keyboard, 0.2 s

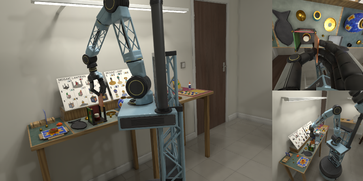R -314 276 1386, 12 99 8, 81 -14 57, 0, tips 0 -12 175, 30 9 177, 0 9 177, -30 9 178. Base. Camera 502, -2 20 98, 100 9 0

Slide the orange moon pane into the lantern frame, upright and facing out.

> f20
